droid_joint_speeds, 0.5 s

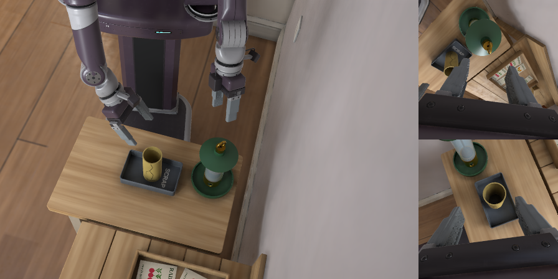R joints -18 15 55 89 98 25 38, 426 29 228, 23 52 -83, 92 -39 1, 86. L joints 10 -1 29 114 0 20 -70, 420 255 358, 31 6 -95, 82 49 30, 60. Torso joints 775. Base. Camera 1085 134 1338, -50 7 -86, -4 99 11

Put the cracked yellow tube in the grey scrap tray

[0.00, -0.04, -0.02, 0.05, -0.03, 0.00, 0.02, 0.09, 0.00, 0.00, 0.00, 0.00, 0.00, 0.00, 0.00, 0.36, 0.000, 0.000, 0.000, 0.000]
